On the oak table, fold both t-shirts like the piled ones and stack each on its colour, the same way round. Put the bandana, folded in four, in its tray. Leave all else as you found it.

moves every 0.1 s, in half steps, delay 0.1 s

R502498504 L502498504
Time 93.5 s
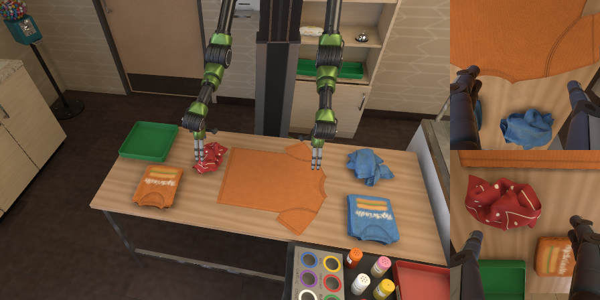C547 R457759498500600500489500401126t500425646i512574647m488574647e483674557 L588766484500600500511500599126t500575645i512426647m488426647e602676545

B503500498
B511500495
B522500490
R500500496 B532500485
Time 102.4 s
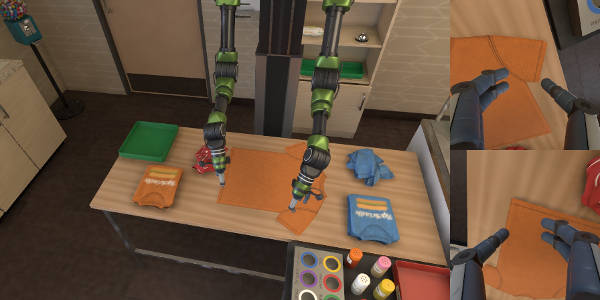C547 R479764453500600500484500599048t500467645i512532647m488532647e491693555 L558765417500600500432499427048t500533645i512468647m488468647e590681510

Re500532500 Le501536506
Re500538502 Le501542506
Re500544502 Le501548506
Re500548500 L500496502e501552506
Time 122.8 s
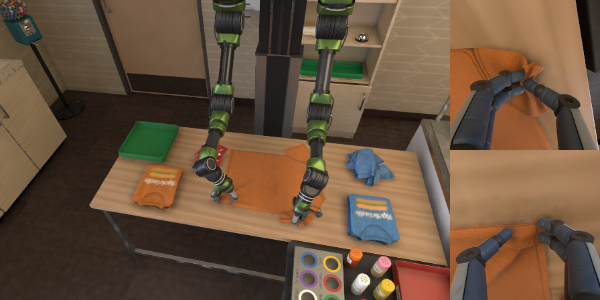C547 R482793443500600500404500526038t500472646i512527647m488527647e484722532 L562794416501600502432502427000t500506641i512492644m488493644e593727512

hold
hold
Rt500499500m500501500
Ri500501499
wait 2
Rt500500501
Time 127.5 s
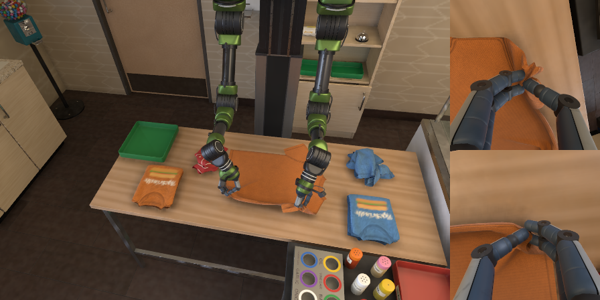C547 R488783448495598480403501526000t500497640i512507644m488508645e489734549 L564778426497599489434490426000t500506641i512492644m488493644e597737530

R507488530480500506500 L510480545488496503500
R507490532478500504500 L510482547488496503500
R507492534478500504500 L510484549488496503500
R507494534478500504500 L510488547488496503500
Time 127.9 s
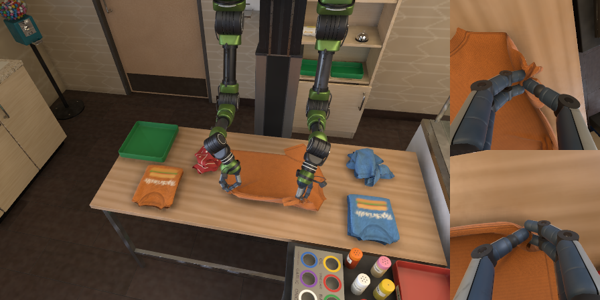C547 R489781453492594468403501526000t500497640i512507644m488508645e492739562 L566774434496598481436483425000t500506641i512492644m488493644e599741542

R506496526 L507492536
hold
R503498506
hold
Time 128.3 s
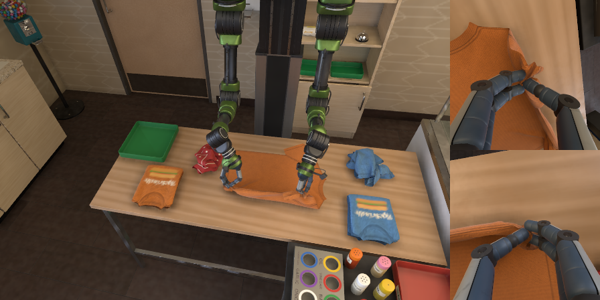C547 R489780457491591460403502526000t500497640i512507644m488508645e493741567 L567773439495597477438479425000t500506641i512492644m488493644e600742547

hold
hold
hold
hold
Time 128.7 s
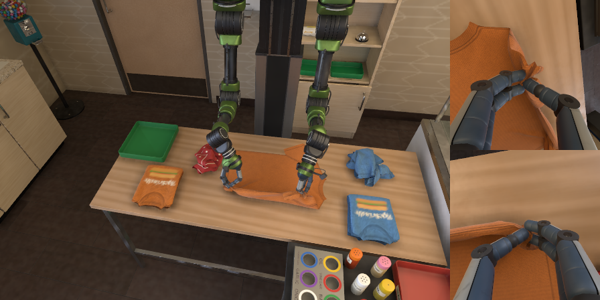C547 R489780456491591460403502526000t500497640i512507644m488508645e493741567 L567773439495597477438479425000t500506641i512492644m488493644e600742547

hold
hold
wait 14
R501502512494500503500 L506502520496498502500
R504504524488500503500 L509504535492498503500
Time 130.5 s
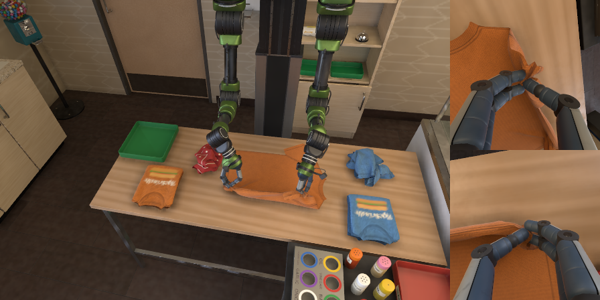C547 R489780457491591460403501526000t500497640i512507644m488508645e493741568 L567773439495597476438478425000t500506641i512492644m488493644e601742548

R507508534482500504500 L512508549488496505500
R507508537480500504500 L513510553488496503500
R507510536480500504500 L511514553488496503500
R507512532480500506500 L510516549488496503500
